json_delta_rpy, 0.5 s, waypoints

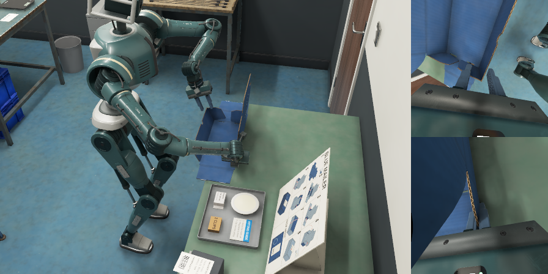R 542 -160 818, -3 57 -82, 100 3 -2, 2. L 359 74 911, 35 0 -94, -93 -9 -35, 36. Base. Camera 710 -1486 2080, -17 74 -65, 98 22 -1

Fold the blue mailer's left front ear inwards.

{"right": {"position": {"x": -1.4, "y": 0.3, "z": -10.0}, "rotation": {"roll": -0.6, "pitch": 0.0, "yaw": 0.1}, "grip": 0.00}, "left": {"position": {"x": 29.2, "y": 17.8, "z": 2.9}, "rotation": {"roll": -10.4, "pitch": 2.9, "yaw": 30.6}, "grip": 0.41}}
